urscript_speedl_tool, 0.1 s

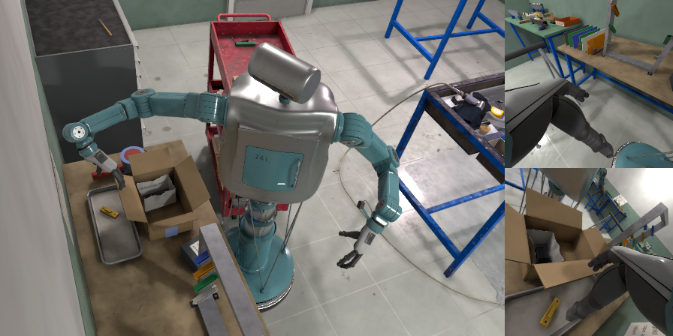R -384 1318 1099, 2 100 0, 88 -2 -48, 93, tips 15 -7 124, 21 101 125, 4 101 125. L 469 1358 883, -55 81 23, 9 -21 97, 96, tips 15 12 123, 21 -106 124, 4 -106 125. Base. Camera 1526, 8 73 67, 99 -11 0

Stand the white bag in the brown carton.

speedl(in_tool([-0.077, -0.074, 0.193, 0.00, -0.21, -0.19]), a=5) # right
rq_move(8) # right
set_thumb([0.000, 0.000, 0.000]) # right
set_index([0.000, 0.000, 0.000]) # right
set_middle([0.000, 0.000, 0.000]) # right
speedl(in_tool([0.000, 0.000, 0.000, 0.00, 0.00, 0.00]), a=5) # left
rq_move(0) # left
set_thumb([0.000, 0.000, 0.000]) # left
set_index([0.000, 0.000, 0.000]) # left
set_middle([0.000, 0.000, 0.000]) # left
set_base([0.000, 0.000, 0.00])
